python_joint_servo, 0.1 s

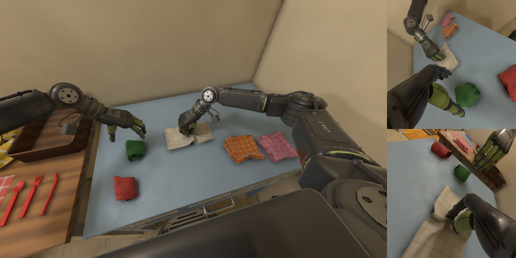R joints 72 40 -88 88 106 -55 -53, 471 -93 842, -1 1 -100, -2 100 1, 0, tips 12 37 124, 22 48 125, 7 51 125, -13 47 122, -28 49 110. L joints 96 49 -102 100 116 -59 -48, 448 151 938, -1 10 -100, 0 100 10, 96, tips 15 9 124, 21 -102 125, 4 -102 125, -13 -103 121, -28 -102 104. Torso joints 409. Base. Head -15 52. Camera 96 -19 1371, 59 -16 -79, -26 -97 0
right.servo_j([1.263, 0.690, -1.534, 1.542, 1.856, -0.959, -0.931])
right.gripper.move(0.000)
right.move_thumb(0.012, 0.037, 0.124)
right.move_index(0.022, 0.048, 0.125)
right.move_middle(0.007, 0.051, 0.125)
right.move_ring(-0.013, 0.047, 0.122)
right.move_little(-0.028, 0.049, 0.110)
left.servo_j([1.668, 0.858, -1.780, 1.746, 2.017, -1.029, -0.831])
left.gripper.move(0.096)
left.move_thumb(0.015, 0.009, 0.124)
left.move_index(0.021, -0.102, 0.125)
left.move_middle(0.004, -0.102, 0.125)
left.move_ring(-0.013, -0.103, 0.121)
left.move_little(-0.028, -0.102, 0.104)
torso.move(0.409)
base.move(0.000, 0.000, 0.000)
head.move(-0.263, 0.909)

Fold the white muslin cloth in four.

right.servo_j([1.295, 0.698, -1.526, 1.569, 1.851, -0.982, -0.880])
right.move_thumb(0.021, 0.079, 0.099)
right.move_index(0.018, 0.025, 0.112)
right.move_middle(0.005, 0.038, 0.119)
right.move_ring(-0.013, 0.048, 0.122)
right.move_little(-0.027, 0.049, 0.109)
left.servo_j([1.668, 0.859, -1.780, 1.747, 2.017, -1.029, -0.830])
left.gripper.move(0.095)
left.move_thumb(0.015, 0.008, 0.124)
left.move_little(-0.029, -0.101, 0.104)
head.move(-0.265, 0.909)
